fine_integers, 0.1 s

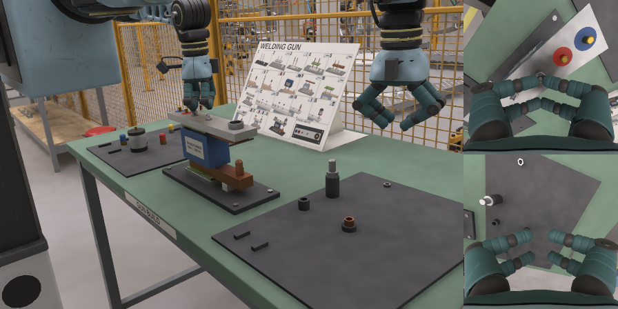R 460 -384 165, 0 0 -100, 32 -95 0, 18, tips 19 -17 109, 19 17 109, -19 17 109, -19 -17 109. L 347 46 153, 0 0 -100, 66 75 0, 3, tips 19 9 108, 19 -10 108, -19 -5 107, -19 5 107. Base. Camera -129 -778 381, 52 79 -33, 81 -58 -9
46050,-38390,16517,-30989,-5061,-23,1764,1886,-1715,10910,1857,1669,10920,-1857,1726,10932,-1857,-1650,10910,34697,4551,15316,11074,29395,-18,315,1860,934,10804,1857,-1001,10821,-1857,-536,10719,-1857,539,10735,0,0,0

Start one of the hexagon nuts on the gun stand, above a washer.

46068,-38383,16505,-30994,-5061,-17,1793,1886,-1730,10918,1857,1690,10952,-1857,1720,10963,-1857,-1684,10941,34000,4054,15080,17068,26390,-15,0,1860,-166,9904,1857,695,9224,-1857,999,9254,-1857,-985,9266,4,-4,1
